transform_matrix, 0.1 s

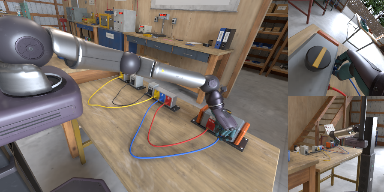R 599 -373 44, 1 -1 -100, -9 -100 1, 7, tips 12 34 124, 24 56 127, 5 56 126, -10 43 56, -22 41 51. Base. Camera 32 -432 460, 62 60 -49, 73 -68 9
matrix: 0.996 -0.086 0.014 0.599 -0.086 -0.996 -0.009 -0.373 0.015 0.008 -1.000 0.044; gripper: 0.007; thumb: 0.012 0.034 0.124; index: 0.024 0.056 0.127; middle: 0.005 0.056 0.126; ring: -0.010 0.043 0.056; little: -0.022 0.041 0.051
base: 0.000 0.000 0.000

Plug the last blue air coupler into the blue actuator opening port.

matrix: 0.997 -0.070 0.029 0.617 -0.069 -0.998 -0.009 -0.367 0.029 0.007 -1.000 0.045; gripper: 0.000; thumb: 0.019 0.070 0.107; index: 0.019 0.036 0.118; middle: 0.005 0.038 0.116; ring: -0.010 0.043 0.055; little: -0.021 0.041 0.051
